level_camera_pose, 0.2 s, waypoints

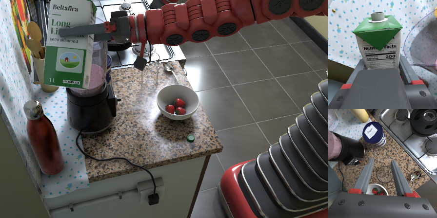R -26 615 898, -49 87 -4, 45 29 85, 42. L -180 432 597, -99 14 -8, 5 74 68, 59. Camera 846, 5 74 67, 100 -7 0
R493654474451587496545529585042 L455608399401514492505574568059

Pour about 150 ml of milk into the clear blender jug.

R493653476450586497545529585042 L455607399401514492505574567049
